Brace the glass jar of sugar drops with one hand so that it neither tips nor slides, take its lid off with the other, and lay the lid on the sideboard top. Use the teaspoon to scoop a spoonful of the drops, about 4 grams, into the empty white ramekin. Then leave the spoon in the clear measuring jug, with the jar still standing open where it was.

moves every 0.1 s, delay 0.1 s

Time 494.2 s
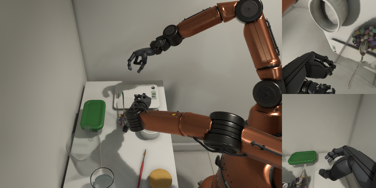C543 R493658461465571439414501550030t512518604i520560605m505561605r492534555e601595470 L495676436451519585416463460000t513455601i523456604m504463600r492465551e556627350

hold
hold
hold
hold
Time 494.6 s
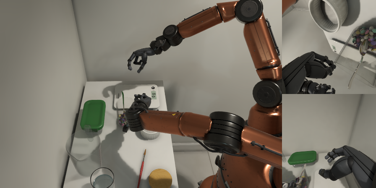C543 R493658461465571439414501550030t512518604i520560605m505561605r492534555e601595470 L495676436451519585416463460000t513455601i523456604m504463600r492465551e556627350

hold
hold
hold
hold
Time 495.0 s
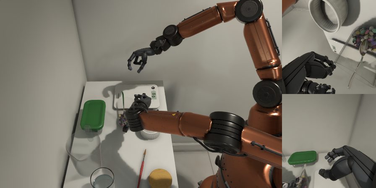C543 R493658461465571439414501550030t512518604i520560605m505561605r492534555e601595470 L495676436451519585416463460000t513455601i523456604m504463600r492465551e556627350

hold
hold
hold
hold
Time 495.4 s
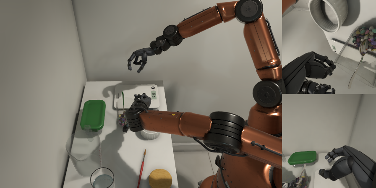C543 R493658461465571439414501550030t512518604i520560605m505561605r492534555e601595470 L495676436451519585416463460000t513455601i523456604m504463600r492465551e556627350

hold
Lt496511503i501497500m499494503r500501500
Lt496517504i502493501m499488504r500501502
Lt496524504i502487501m500481504r500501504
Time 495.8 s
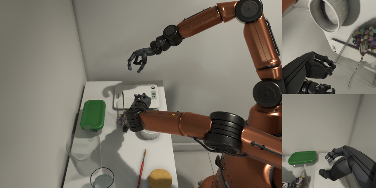C543 R493658461465571439414501550030t512518604i520560605m505561605r492534555e601595470 L495676436451519585416463460000t513459602i523453604m504461601r492466551e556627350

Lt496522503i501487501m499481503
Lt499513500i499492500m500488501
Lt501505500m501495501r500500501
Li498499500
